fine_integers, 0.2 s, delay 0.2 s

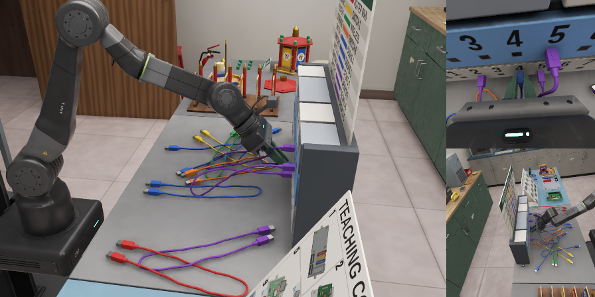R 723 42 69, 69 -1 -73, -1 -100 0, 13. Base. Camera 699 -854 591, -13 87 -48, 99 14 0
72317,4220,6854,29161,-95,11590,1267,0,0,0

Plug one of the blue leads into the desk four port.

72207,4248,6759,29212,-69,11522,2667,-38,3,3
